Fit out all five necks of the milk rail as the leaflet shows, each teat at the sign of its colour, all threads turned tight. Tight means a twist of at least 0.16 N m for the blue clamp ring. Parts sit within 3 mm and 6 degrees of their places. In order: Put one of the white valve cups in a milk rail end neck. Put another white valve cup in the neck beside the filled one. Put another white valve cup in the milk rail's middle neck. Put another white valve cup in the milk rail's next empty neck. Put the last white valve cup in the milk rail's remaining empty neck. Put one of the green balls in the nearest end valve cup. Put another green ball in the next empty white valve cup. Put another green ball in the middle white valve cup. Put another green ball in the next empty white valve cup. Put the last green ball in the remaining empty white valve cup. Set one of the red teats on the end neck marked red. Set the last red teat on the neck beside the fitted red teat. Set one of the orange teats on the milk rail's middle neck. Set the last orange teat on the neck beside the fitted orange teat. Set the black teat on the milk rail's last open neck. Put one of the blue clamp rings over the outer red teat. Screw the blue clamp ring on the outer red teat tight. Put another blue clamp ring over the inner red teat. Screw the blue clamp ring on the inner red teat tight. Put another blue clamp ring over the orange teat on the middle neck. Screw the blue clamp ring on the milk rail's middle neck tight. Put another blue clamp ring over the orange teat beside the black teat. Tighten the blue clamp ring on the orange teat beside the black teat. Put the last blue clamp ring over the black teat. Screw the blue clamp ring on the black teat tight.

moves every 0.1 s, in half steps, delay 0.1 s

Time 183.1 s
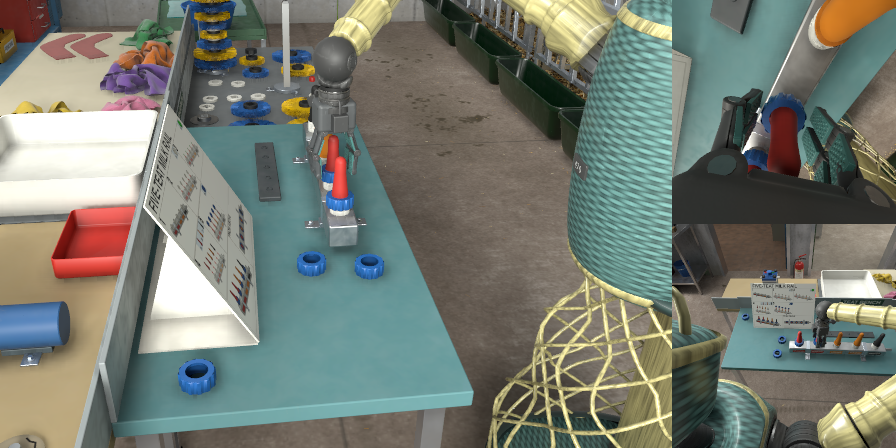C530 R502650577500600500588500548064e566546667

R500500498500402500500e501518508
R500498498500402500500
R502500500500400500500e501516508
R500500500500400500500
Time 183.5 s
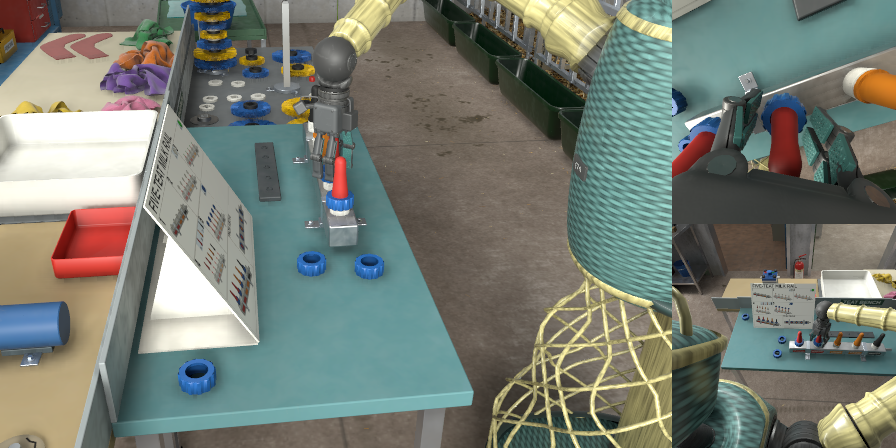C530 R502650577500600500531500595064e566549669

R500500500500402500500e498516504
R500498498500402500500
R502500498500400500500e501514506
R502500500500400500500
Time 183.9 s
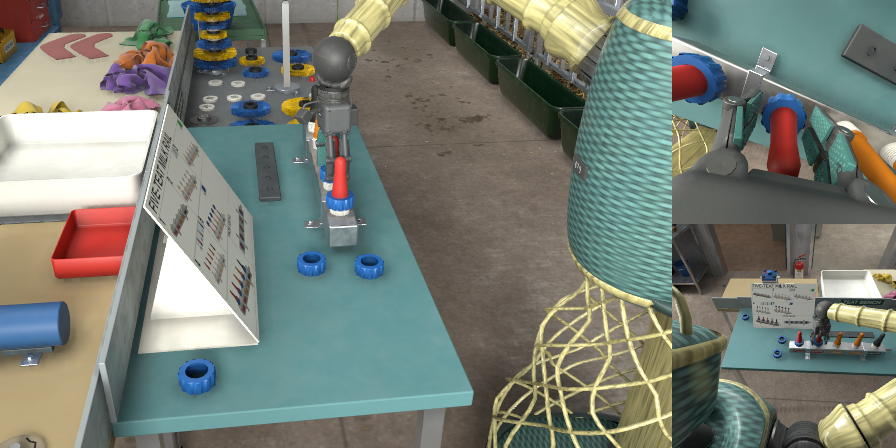C530 R502650577500600500448500585064e566552670

R500500500500402500500e501514506
R498498498500404500500
R500500498500402500500e501512506
R502500498500400500500
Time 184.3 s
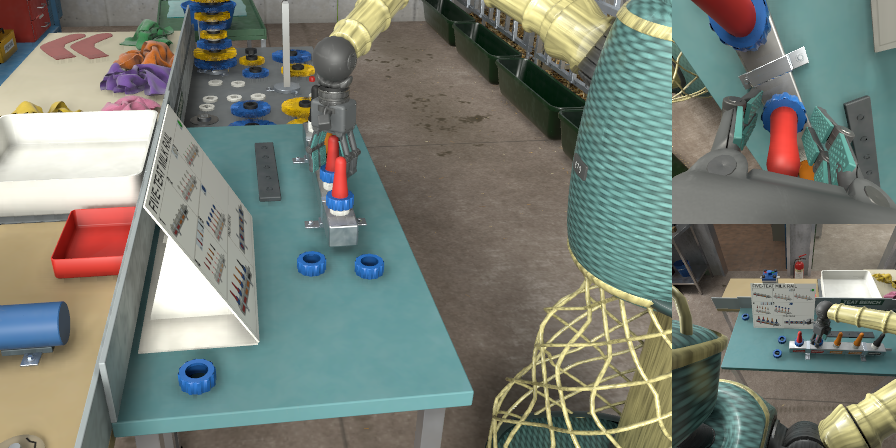C530 R502650577500600500407500536064e566555671

R502500500500402500500e500512504
R500498500500402500500
R500500500500402500500e500512504
R500500498500402500500
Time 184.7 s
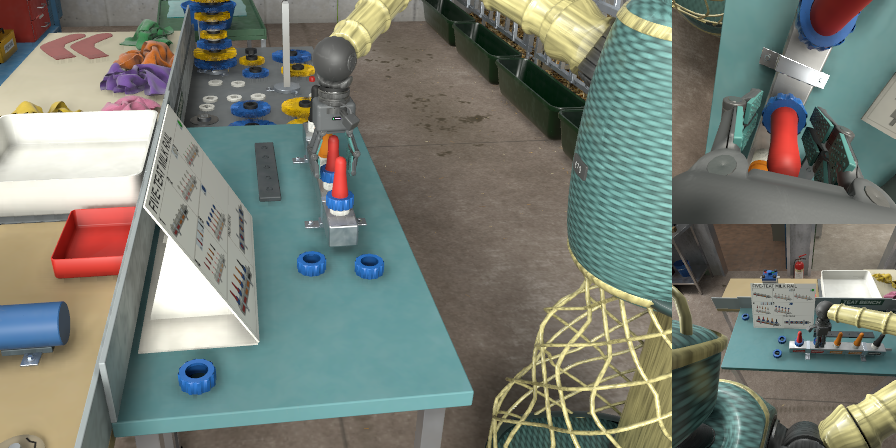C530 R502650577500600500408500461064e567557672

R500500498500402500500e498512502
R500498498500400500500
R502500500500402500500e503510506
R502500500500402500500
